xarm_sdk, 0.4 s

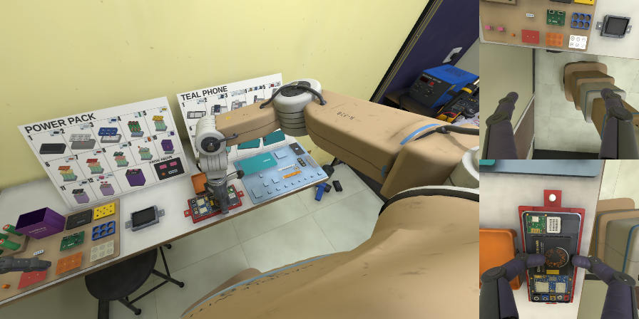R 385 -138 19, 0 0 -100, -99 14 0, 36, tips 0 -27 130, 0 26 131. L 329 309 235, 0 0 -100, 0 -100 0, 126, tips 0 75 146, 0 -74 147. Base. Head -30 50. Camera 85 -38 619, 55 -33 -77, -51 -86 0
right.set_servo_cartesian([385.1, -138.3, 18.5, 179.9, 0.2, -98.2])
right.set_gripper_position(246)
right.move_thumb(0.0, -27.4, 130.0)
right.move_index(0.0, 25.7, 130.5)
left.set_servo_cartesian([328.7, 308.7, 235.2, 179.9, 0.1, 0.0])
left.set_gripper_position(850)
left.move_thumb(0.0, 74.6, 146.0)
left.move_index(0.0, -74.0, 146.6)
base.move(0.0, 0.0, 0.0)
head.move(-30.5, 49.8)

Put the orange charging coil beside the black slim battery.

right.set_servo_cartesian([385.2, -138.4, 30.2, 179.9, 0.1, -96.2])
right.move_thumb(0.0, -26.4, 130.0)
right.move_index(0.0, 25.5, 130.5)
left.set_servo_cartesian([328.7, 308.6, 235.2, 179.9, 0.2, 0.0])
base.move(0.0, -0.1, 0.0)
